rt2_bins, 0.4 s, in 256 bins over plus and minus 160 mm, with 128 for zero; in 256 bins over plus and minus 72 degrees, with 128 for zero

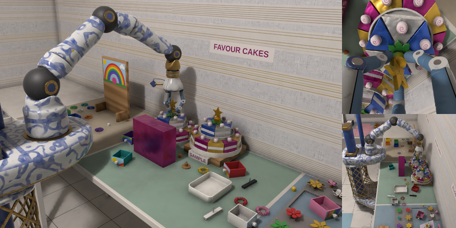R 606 -72 917, -3 -5 -100, 99 12 -4, 21, tips 0 -20 146, 16 9 146, -16 9 145. Base. Camera -321 -969 1391, 67 65 -36, 70 -71 2

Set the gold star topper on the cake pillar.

0 128 128 124 128 128 128 245 128 128 128 128 128 128 128 128 128 128 128 128
